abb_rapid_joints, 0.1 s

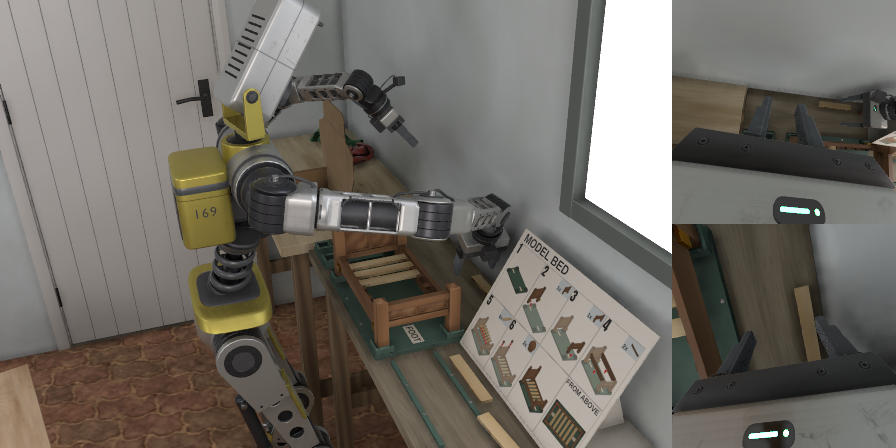R joints 80 16 -105 54 -65 57 -60, 560 -42 61, 0 41 -91, 100 -1 0, 84. L joints 96 61 -81 120 -113 77 55, 501 229 316, 64 -5 -77, -9 -100 0, 33. Torso joints 447. Base. Camera -134 -1393 933, 22 87 -44, 96 -28 -6
T_ROB_R: MoveAbsJ [80.4,15.6,-104.8,54.2,-65.5,56.7,-60.2], vmax, fine, tool0;
T_ROB_R: g_MoveTo 83.6;
T_ROB_L: MoveAbsJ [95.7,61.4,-81.0,120.0,-113.1,77.1,55.2], vmax, fine, tool0;
T_ROB_L: g_MoveTo 32.7;
Set_torso [446.7];
Set_base [0.0,0.0,0.0];

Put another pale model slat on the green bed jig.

T_ROB_R: MoveAbsJ [76.7,10.5,-103.8,44.8,-64.8,57.0,-64.8], vmax, fine, tool0;
Set_base [-0.2,0.0,0.0];
